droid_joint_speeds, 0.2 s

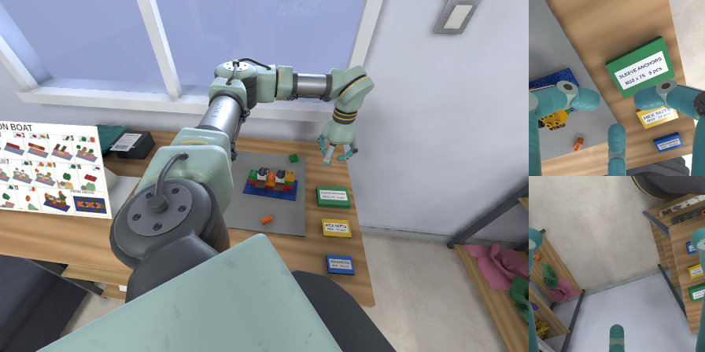R joints 113 35 -80 105 -116 136 115, 426 -154 382, 0 0 -100, 0 100 0, 142, tips 0 -82 147, 71 41 147, -71 41 147. L joints 92 59 -95 89 -122 105 -36, 512 402 151, -1 -1 -100, 85 -53 0, 36, tips 0 26 133, 22 -13 132, -23 -13 133. Torso joints 335. Base. Head 59 46. Camera 68 70 611, 35 60 -72, 86 -51 0

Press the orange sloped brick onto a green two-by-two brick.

[0.00, 0.00, 0.00, -0.01, 0.00, 0.00, -0.01, 0.00, 0.000, 0.000, 0.000, 0.000, 0.000, 0.000, 0.000, 0.000, 0.000, -0.06, 0.63, 0.04, 0.54, -0.07, -0.02, 0.41, 0.75, 0.000, 0.000, 0.000, 0.000, 0.000, 0.000, 0.000, 0.000, 0.000, 0.000, 0.000, 0.000, 0.00, 0.00, 0.00]
